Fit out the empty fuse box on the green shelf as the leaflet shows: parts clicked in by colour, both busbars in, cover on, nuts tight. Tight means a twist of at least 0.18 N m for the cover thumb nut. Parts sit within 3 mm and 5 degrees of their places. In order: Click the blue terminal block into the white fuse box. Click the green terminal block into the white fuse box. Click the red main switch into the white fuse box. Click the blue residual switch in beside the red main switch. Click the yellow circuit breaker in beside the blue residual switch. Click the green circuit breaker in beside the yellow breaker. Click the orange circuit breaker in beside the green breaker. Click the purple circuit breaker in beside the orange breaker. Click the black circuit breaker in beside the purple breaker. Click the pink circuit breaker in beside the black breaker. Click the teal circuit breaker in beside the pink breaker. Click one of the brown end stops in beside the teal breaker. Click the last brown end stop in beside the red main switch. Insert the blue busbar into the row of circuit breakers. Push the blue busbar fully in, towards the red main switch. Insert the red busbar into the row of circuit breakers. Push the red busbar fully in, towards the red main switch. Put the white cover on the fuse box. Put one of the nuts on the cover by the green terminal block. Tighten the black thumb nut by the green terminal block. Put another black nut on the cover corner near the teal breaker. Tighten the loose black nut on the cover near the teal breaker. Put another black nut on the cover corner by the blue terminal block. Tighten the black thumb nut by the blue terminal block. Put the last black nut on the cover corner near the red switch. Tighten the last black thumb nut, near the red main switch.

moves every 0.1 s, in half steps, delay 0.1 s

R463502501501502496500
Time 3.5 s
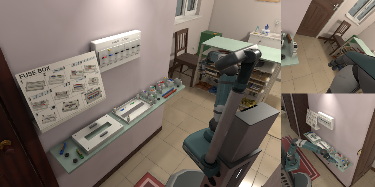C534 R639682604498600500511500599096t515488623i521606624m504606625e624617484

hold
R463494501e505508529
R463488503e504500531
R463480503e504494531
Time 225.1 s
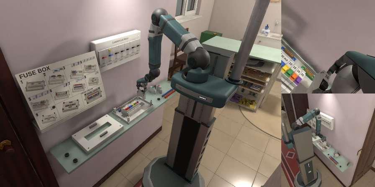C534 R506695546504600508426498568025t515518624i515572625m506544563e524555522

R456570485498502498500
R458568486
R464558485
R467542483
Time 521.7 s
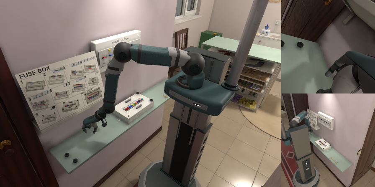C534 R421717453490599501401490503022t515521624i516572626m506543574e478584454

B561500500
B555500500
B548500500
B542500501
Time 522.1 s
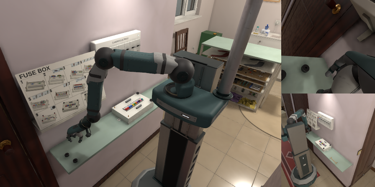C534 R403717432490600502401490503022t515521624i516572626m506543574e461584434

B531500501
B519500500
B508500500
hold
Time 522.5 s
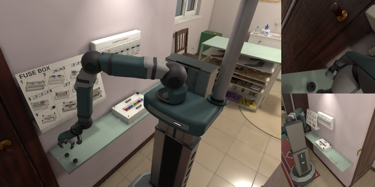C534 R397717423490599502401490504022t515521624i516572626m506543574e451583423

R498504498
hold
hold
hold
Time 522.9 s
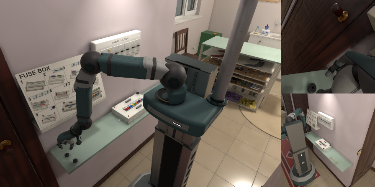C534 R397717422490599502401490503022t515521624i516572626m506543574e451583423

R494528499
R493552503498502500500
R493560503
R494554501498502500500
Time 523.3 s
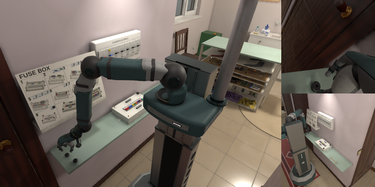C534 R395724422490600501401490504022t515521624i516572626m506543574e451588423

R496544499
R498534502
R500520502500500500500
hold
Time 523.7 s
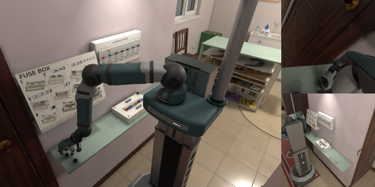C534 R395732423491600501401491505022t515521624i516572626m506543574e451598423

hold
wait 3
R498504500
hold
hold
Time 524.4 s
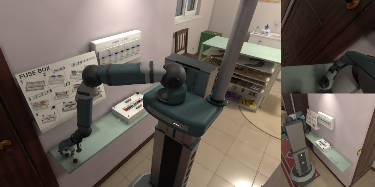C534 R395732423491600501401491505022t515521624i516572626m506543574e451599423

hold
R498502502
R494502501
hold
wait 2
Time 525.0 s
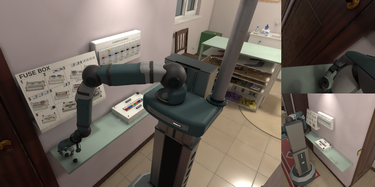C534 R394732423491600501401491505022t515521624i516572626m506543574e451599423

Rt500504500i499494500
hold
Rt500504500i500494499
Rt500504500i500493499
Ri500495500
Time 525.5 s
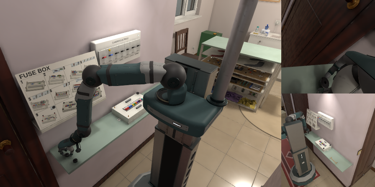C534 R394732423491600501401491505016t515525624i515567625m506543574e451599423

Rt500504500
Rt501503499i501498499
Rt501508498i502492497m500500497
Rt501514496i502486495
